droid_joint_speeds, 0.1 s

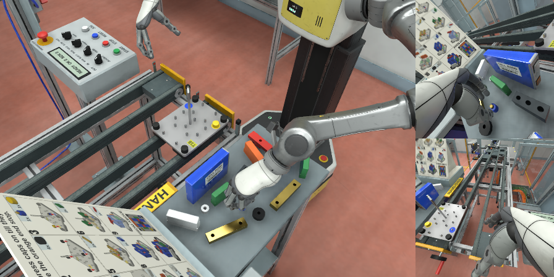R joints 43 65 -22 105 -97 82 -127, 564 -228 173, -25 46 -85, 96 -1 -29, 104, tips 9 -10 133, 25 112 135, 7 113 135, -11 113 131. L joints 77 72 -94 105 57 -37 54, 710 315 54, 0 0 -100, -97 26 0, 31, tips 15 -27 134, 26 -74 136, 6 -74 136, -11 -43 71. Torso joints 704. Base. Camera 1049 573 815, -41 -48 -78, -77 64 0

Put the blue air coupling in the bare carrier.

[0.01, 0.00, 0.00, 0.00, 0.00, 0.00, 0.00, 0.00, 0.000, 0.000, 0.000, 0.000, 0.000, 0.000, 0.000, 0.000, 0.000, 0.000, 0.000, 0.000, -0.15, -0.06, 0.02, -0.06, -0.17, 0.06, 0.08, 0.71, 0.000, 0.000, 0.000, 0.000, 0.000, 0.000, 0.000, 0.000, 0.000, 0.000, 0.000, 0.000, -0.001, 0.000, 0.000, 0.00]
